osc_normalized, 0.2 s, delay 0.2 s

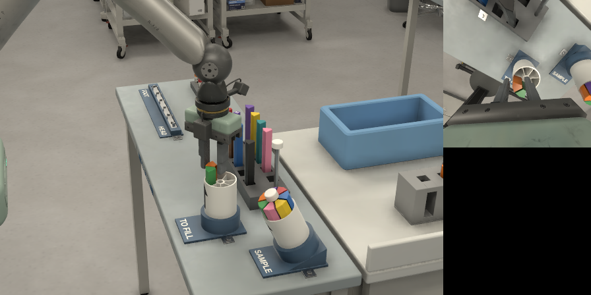R 561 -118 141, 0 0 -100, 61 -79 0, 32. Base. Camera 238 -1338 859, 24 85 -47, 96 -27 0

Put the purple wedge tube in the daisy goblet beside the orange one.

[0.010, 0.017, 0.119, 0.000, 0.000, 0.007, 0.42, 0.000, 0.000, 0.000]
